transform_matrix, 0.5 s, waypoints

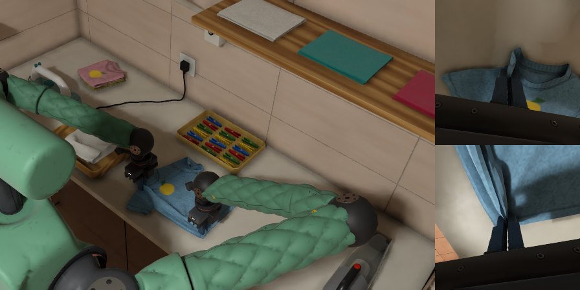R 614 -64 16, 0 0 -100, 100 -2 0, 5. L 617 213 16, 1 0 -100, 100 0 1, 4. Base. Camera -229 -648 1340, 61 41 -68, 62 -78 8
right matrix: 0.015 1.000 0.002 0.614 1.000 -0.015 0.002 -0.064 0.002 0.002 -1.000 0.016; gripper: 0.005
left matrix: 0.002 1.000 0.007 0.617 1.000 -0.002 -0.003 0.213 -0.003 0.007 -1.000 0.016; gripper: 0.004
base: 0.000 0.000 0.000

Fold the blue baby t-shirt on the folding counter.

right matrix: 0.015 1.000 0.002 0.611 1.000 -0.015 0.002 -0.066 0.002 0.002 -1.000 0.068; gripper: 0.000
left matrix: 0.002 1.000 0.006 0.614 1.000 -0.002 -0.003 0.214 -0.003 0.006 -1.000 0.068; gripper: 0.000
